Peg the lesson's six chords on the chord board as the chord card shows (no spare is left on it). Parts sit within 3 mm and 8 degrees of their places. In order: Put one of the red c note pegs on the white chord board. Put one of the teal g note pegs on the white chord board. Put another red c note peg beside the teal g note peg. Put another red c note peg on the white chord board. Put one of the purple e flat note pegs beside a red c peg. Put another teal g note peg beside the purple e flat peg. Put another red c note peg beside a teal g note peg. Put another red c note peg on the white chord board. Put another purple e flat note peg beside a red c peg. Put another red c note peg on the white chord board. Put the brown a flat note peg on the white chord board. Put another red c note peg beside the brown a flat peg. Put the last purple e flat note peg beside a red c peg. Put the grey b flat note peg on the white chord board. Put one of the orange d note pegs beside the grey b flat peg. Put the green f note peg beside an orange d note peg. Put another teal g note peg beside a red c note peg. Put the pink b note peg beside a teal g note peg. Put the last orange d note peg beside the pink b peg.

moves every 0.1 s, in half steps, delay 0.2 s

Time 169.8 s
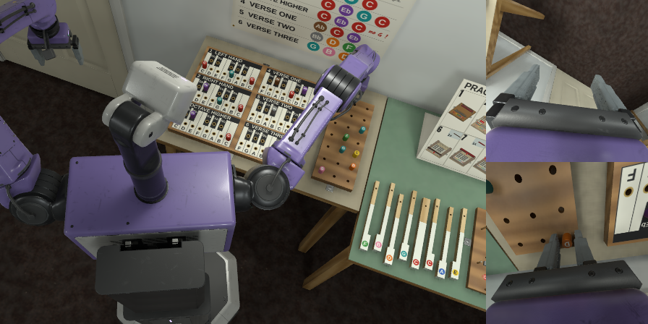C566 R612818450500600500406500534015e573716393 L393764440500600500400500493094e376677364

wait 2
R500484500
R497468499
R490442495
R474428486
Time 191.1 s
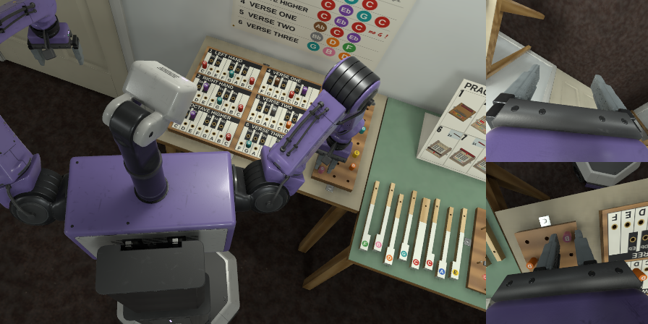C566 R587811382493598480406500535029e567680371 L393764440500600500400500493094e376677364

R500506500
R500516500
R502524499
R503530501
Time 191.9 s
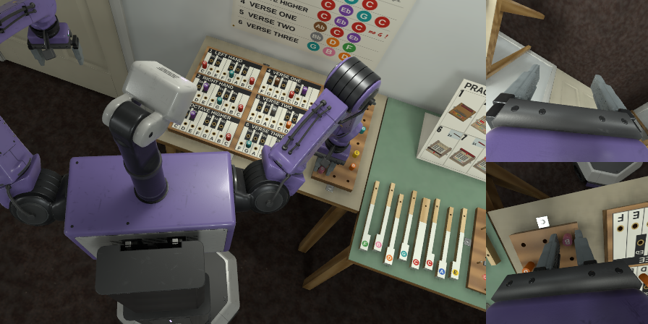C566 R587817382493598480406500535029e570684374 L393764440500600500400500493094e376677364

R500500500
R500500500502500499479
hold
hold
hold
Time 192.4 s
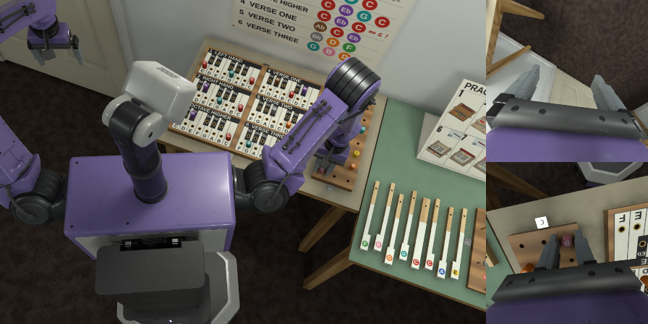C566 R587817382493598481406500535015e570684374 L393764440500600500400500493094e376677364

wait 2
R500486500
R498470501
R494444509
R485430521
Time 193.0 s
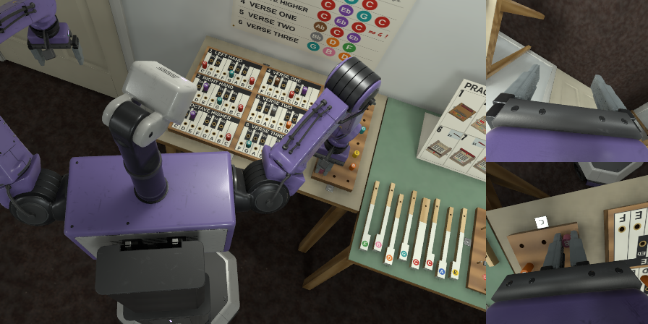C566 R587816382493598481406500535015e569683373 L393764440500600500400500493094e376677364

R465436549
R442456573
R418480583
R402494581
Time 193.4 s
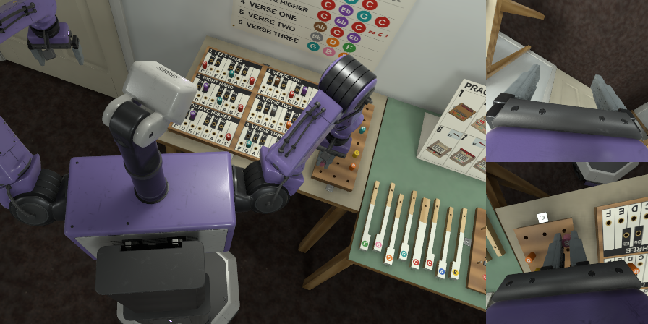C566 R582805389494598481406501535015e561676371 L393764439500600500400500493094e376677364

R389500564
R379500544
R373500520
R373504503
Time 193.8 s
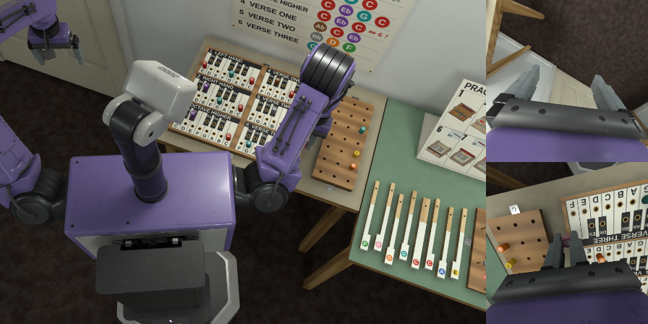C566 R567804400494598480406501535015e550676377 L393764440500600500400500493094e376677364

R388520488
R407534481
R442544483
R470542491
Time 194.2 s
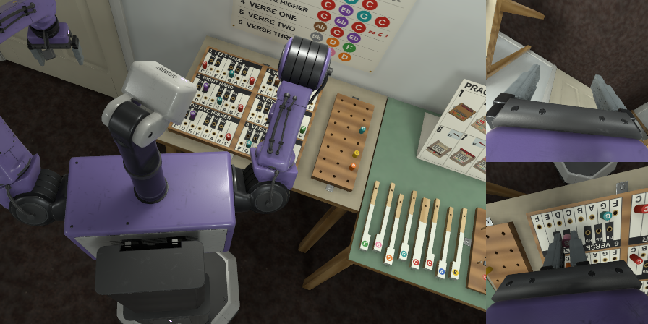C566 R545806400494598481406501535015e540675380 L393764440500600500400500493094e376677364

R492530498
R500514500
hold
R499500498500498500500
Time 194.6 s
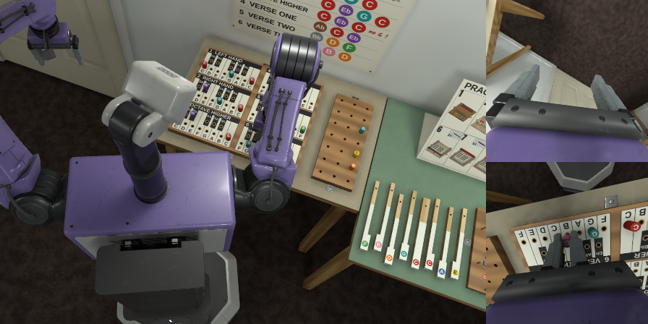C566 R541812399493598481406500535015e540678384 L393764440500600500400500493094e376677364

hold
hold
R502504499
R502506499
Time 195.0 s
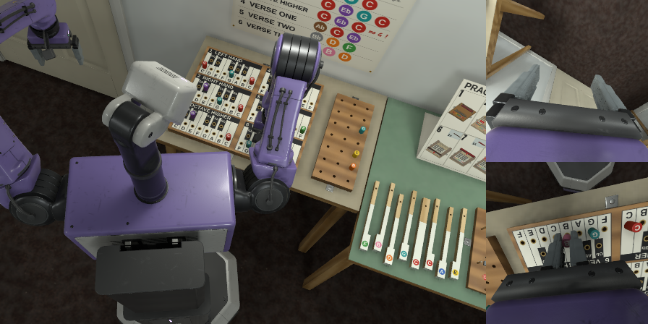C566 R541812399493598481406500534015e540678384 L393764440500600500400500493094e376677364

R502510499
R500510500
R500512500
R500512500
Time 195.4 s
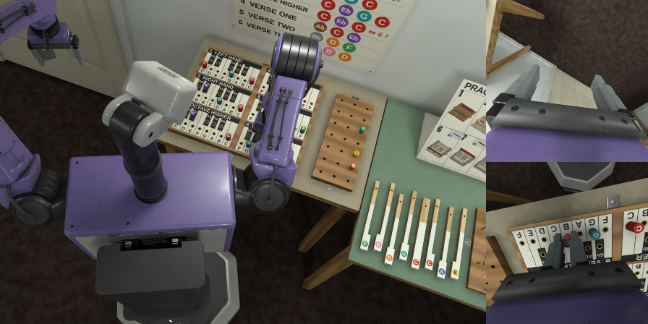C566 R541813399493598481406500534015e540680385 L393764440500600500400500493094e376677364

R500512500
R500512500
R500512500
R500512500
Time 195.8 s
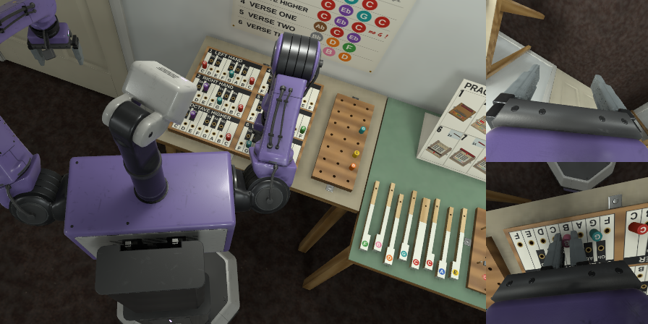C566 R541816399493598481406500534015e541681387 L393764440500600500400500493094e376677364

hold
hold
hold
hold
